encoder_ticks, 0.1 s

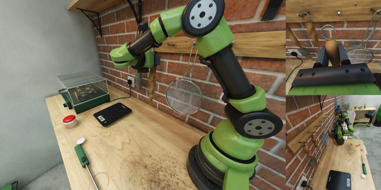R joints -24 32 87 -118 129 -111, 329 -36 1245, 7 -99 -15, -99 -9 14, 30. Camera 63 314 1305, 61 -64 -47, -73 -69 0
1777,2417,3044,701,3511,790,30

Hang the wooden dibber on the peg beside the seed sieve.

1824,2382,3083,601,3562,825,0
